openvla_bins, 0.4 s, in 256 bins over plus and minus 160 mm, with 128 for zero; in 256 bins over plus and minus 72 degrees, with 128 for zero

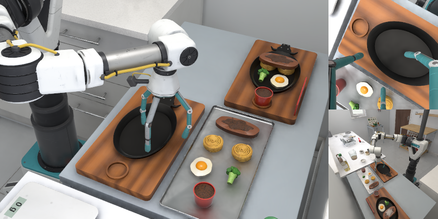R -16 70 1192, -8 83 55, 41 -48 78, 127, tips 0 -67 199, 62 35 199, -62 36 200. Base. Camera 1763, 0 -75 -67

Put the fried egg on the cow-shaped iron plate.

147 135 119 131 128 125 130 128 141 128 117 122 128 139 122 128 128 128 128
